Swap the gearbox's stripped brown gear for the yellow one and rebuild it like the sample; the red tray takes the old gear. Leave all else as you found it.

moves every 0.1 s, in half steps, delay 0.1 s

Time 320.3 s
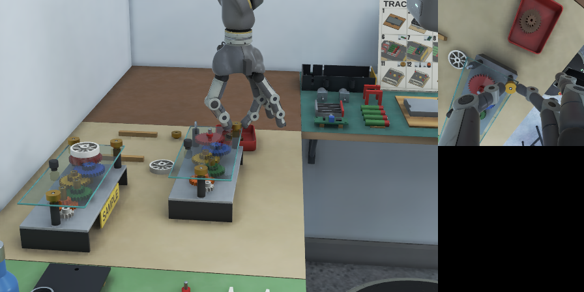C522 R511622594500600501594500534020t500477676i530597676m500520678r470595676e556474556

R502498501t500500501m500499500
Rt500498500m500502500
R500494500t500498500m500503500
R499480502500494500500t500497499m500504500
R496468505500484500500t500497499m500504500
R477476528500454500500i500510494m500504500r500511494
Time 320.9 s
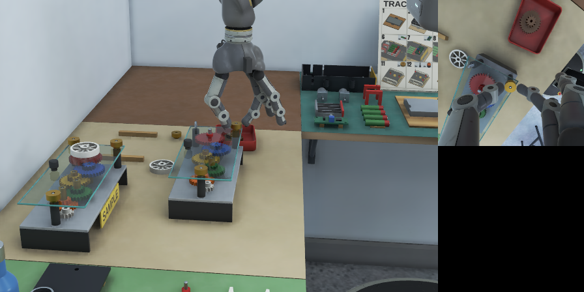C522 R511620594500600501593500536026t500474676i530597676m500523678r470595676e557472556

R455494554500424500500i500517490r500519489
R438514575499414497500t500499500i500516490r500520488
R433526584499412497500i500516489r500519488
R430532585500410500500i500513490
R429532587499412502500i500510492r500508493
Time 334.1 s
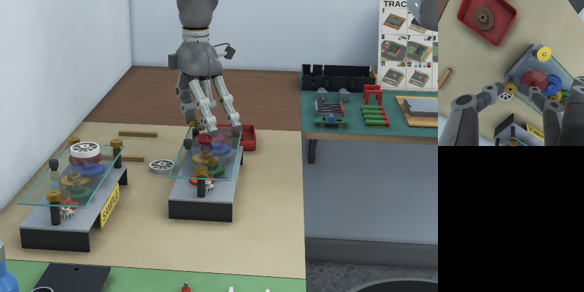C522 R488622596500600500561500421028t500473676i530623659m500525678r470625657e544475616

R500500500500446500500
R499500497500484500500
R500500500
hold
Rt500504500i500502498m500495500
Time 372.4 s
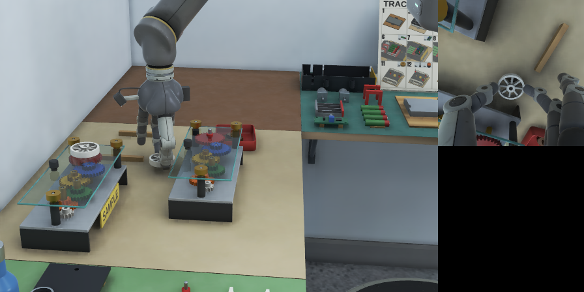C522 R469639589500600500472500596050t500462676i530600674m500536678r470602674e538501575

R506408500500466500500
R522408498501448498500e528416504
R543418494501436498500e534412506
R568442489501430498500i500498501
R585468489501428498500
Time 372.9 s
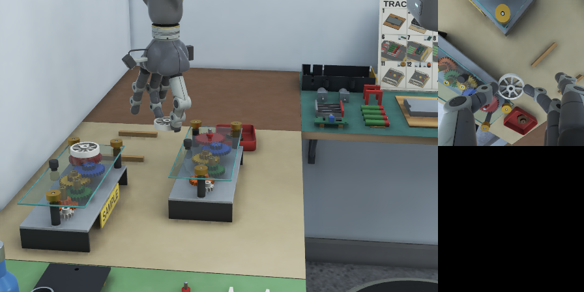C522 R474617588499600500438499579050t500462676i530597676m500535678r470602674e545479576

R590494489501428498500
R581510488501428498500
R554526492501438496500
R527532497500450496500
R509522499499472497500
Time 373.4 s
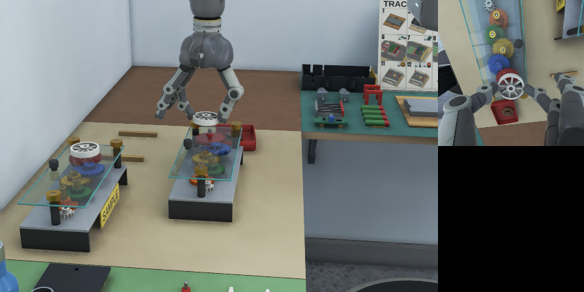C522 R495615585499600501403499523050t500462676i530595677m500535678r470601674e551465581

R500506500500492500500
hold
hold
hold
R501502503
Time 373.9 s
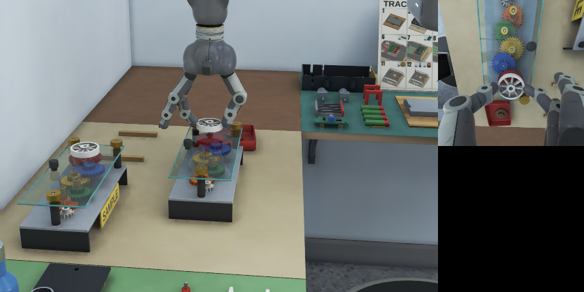C522 R495618585500600500401500510050t500462676i530595677m500535678r470601674e550466583

R504504501
R502508501
R499510502
R500510500
R500510500
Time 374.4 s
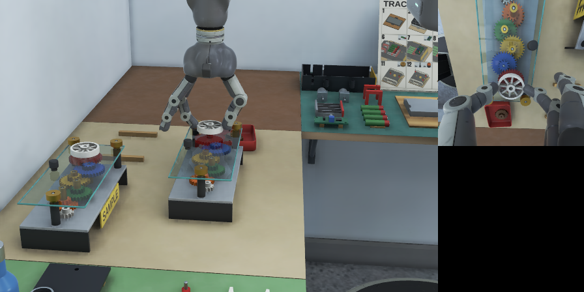C522 R496620585500600500401500511050t500462676i530595677m500535678r470601674e549468583

R500510500
R500510500
R500508500
hold
hold
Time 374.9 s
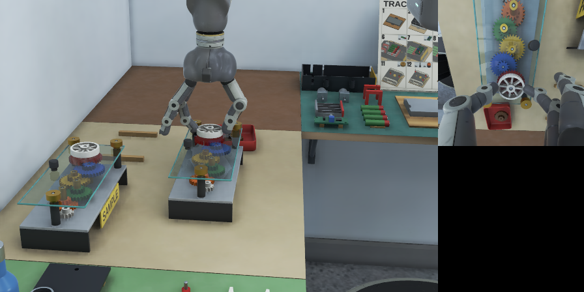C522 R496622585500600500401500511050t500462676i530595677m500536677r470601674e548469583

hold
R500498500
R500494500
R502494501
hold
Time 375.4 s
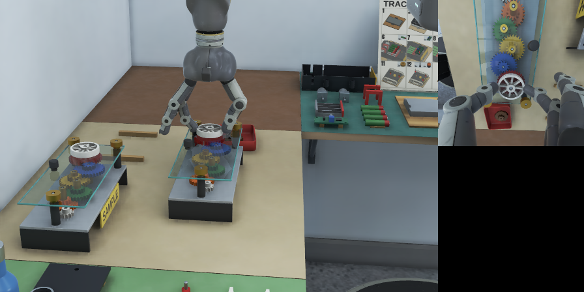C522 R496621585500600500401500511050t500462676i530595677m500536678r470601674e548469583

hold
R500500500t500512497m500481495r500505497
R500502500t500504499m500494499r500502499
Rt500499500m500501500r500501500
Rt500498500m500502500r500499500
R500492500t500497500m500503500
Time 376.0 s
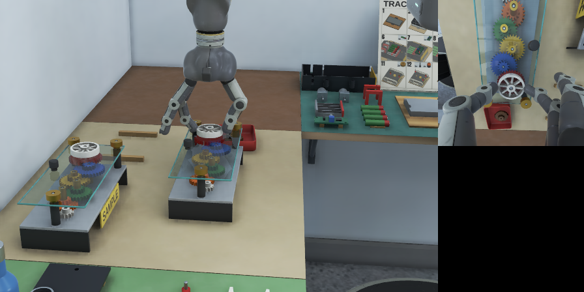C522 R496621585500600500401500511053t500461676i530595677m500538678r470602674e548469583

R500480500t500496500m500504500r500498501
R500450500t500488500i500514492m500511500r500510494
R500422500t500485500i500517491m500514500r500516489
R500408500t500488500i500517490m500511500r500518488
R502408501i500515489r500514489
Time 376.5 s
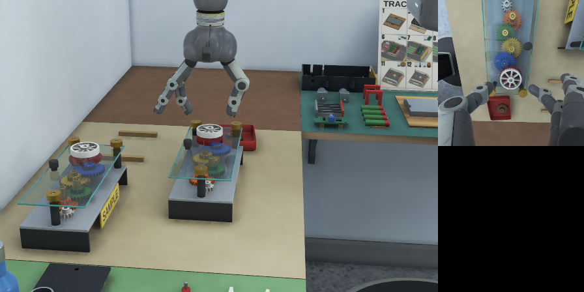C522 R496609585499600500401499511076t500450676i530609669m500549678r470611668e553461583

R500408500i500508494r500510492
R500416500i500509493r500506495
R500448500t500499500i500507495r500503497
R499484502i500505496
Ri500506495r500501499
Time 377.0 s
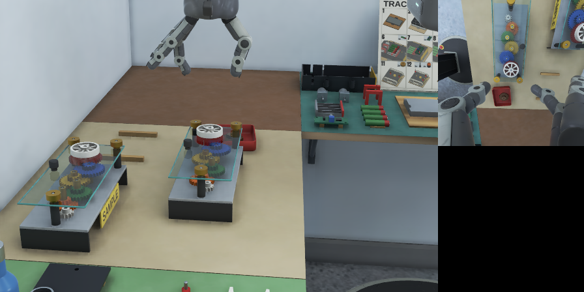C522 R496589585499600500401499511084t500445676i530619662m500552678r470623658e565449585

hold
hold
hold
hold
hold
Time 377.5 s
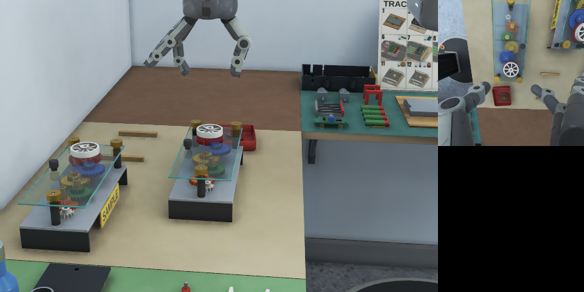C522 R496589585500600500401500511084t500445676i530623659m500552678r470625657e564449584

hold
hold
hold
hold
hold
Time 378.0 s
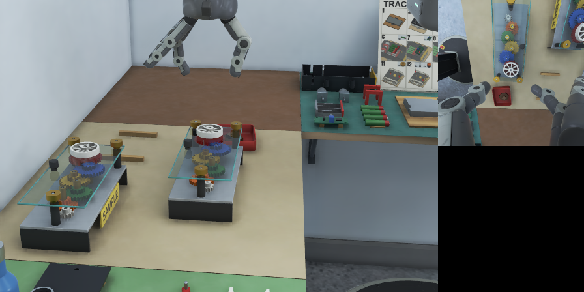C522 R496589585500600500401500511084t500445676i530623659m500552678r470625657e564449584

hold
hold
hold
hold
hold
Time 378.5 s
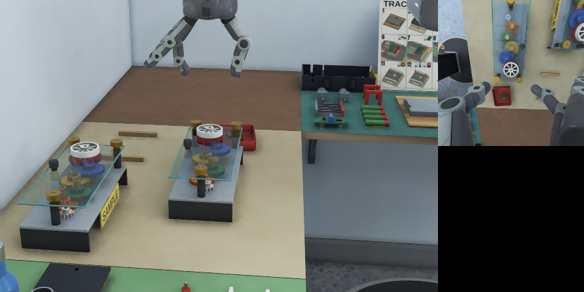C522 R496589585500600500401500511084t500445676i530623659m500552678r470625657e564449584

done
